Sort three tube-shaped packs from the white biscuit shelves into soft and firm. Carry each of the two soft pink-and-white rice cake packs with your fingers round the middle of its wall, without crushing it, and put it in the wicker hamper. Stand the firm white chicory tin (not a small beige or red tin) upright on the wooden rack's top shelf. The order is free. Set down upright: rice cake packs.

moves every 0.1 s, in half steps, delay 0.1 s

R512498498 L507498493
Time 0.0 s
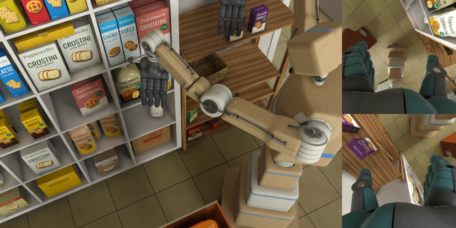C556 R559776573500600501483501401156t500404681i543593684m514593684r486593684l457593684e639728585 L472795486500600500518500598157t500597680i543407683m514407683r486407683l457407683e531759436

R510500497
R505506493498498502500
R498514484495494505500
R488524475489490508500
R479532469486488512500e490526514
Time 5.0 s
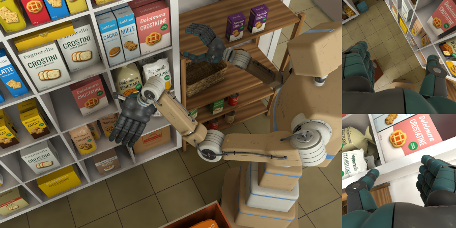C556 R509797555412497547521409535114t500429681i543569684m514569684r486569684l457569684e635850528 L436804443446584504508501600157t500597680i543407683m514407683r486407683l457407683e528797409

R488494488440526503500t500501500i500499500m500499500r500499500l500499500 L470512409501492534500
R491490481440524503500t500499500 L471510413501494532500
R494486471441522501500 L476510421503496530500
R496484458441518497500 L479506430502496526500
R489484441441510497500 L483506442501496522500
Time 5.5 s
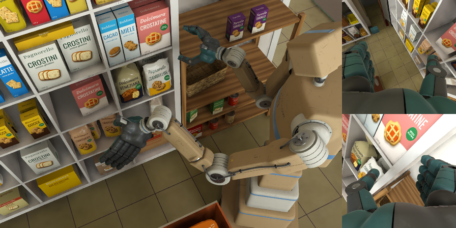C556 R506797549422526558535441573113t500429681i543568684m514568684r486568684l457568684e605850507 L427807420423564502502500600157t500597680i543407683m514407683r486407683l457407683e535815393

R481486426441504499500 L487502455501496518500
R460494423447500500500 L496500474500496512500
R441498430458496500500 L501496492
R425504447467496499500
R415508460474498500500
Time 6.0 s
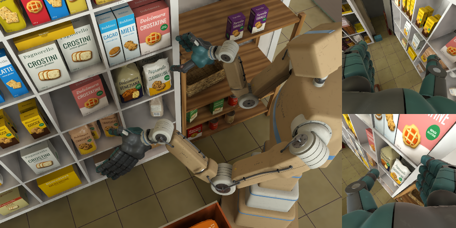C556 R495796530423550540536481591113t500429681i543568684m514568684r486568684l457568684e581839501 L424808412417555500500500600157t500597680i543407683m514407683r486407683l457407683e540821385

R419512472478500499500
R430510478482498501500
R443506484486498502500 L504496499
R456504488490500501500
R473502494494500501500
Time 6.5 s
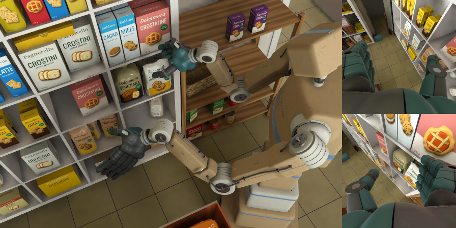C556 R475799522424557531536498593113t500429681i543568684m514568684r486568684l457568684e570831505 L424808412417555500500500600157t500597680i543407683m514407683r486407683l457407683e540821385

hold
L504496501
hold
hold
hold
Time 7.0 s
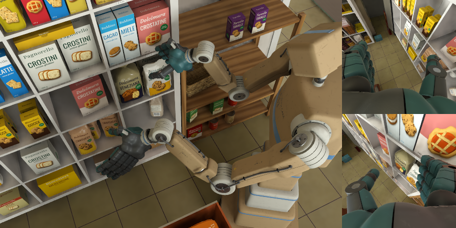C556 R472800521424557530536500593113t500429681i543568684m514568684r486568684l457568684e569830506 L424808412417555500500500600157t500597680i543407683m514407683r486407683l457407683e540821385

hold
R505494503 L504494501
hold
hold
hold
hold
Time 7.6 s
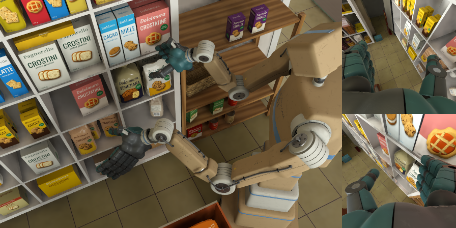C556 R472799522424557530536500593113t500429681i543568684m514568684r486568684l457568684e569830507 L424808412417555500500500600157t500597680i543407683m514407683r486407683l457407683e540821385

R504500499 L504498501
R504508499e497508507 L504506501e494504503
R504518499e495518507 L504516499e492514501
R502528502e495528509 L502528500e492524501
R502534502e497534507 L502534502e494532503
R502544500e501542504 L502542502e496538503
